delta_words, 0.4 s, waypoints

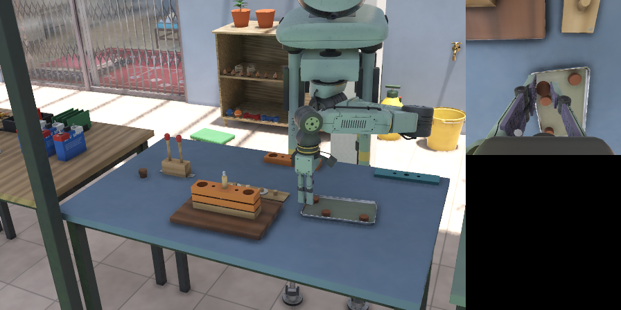R 184 763 1345, 0 100 0, 44 0 90, 24. Base. Camera 826, -2 42 91, 100 6 0

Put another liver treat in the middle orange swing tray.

R left 126 up 84 near 14 ccw 1 close 2 B500500500
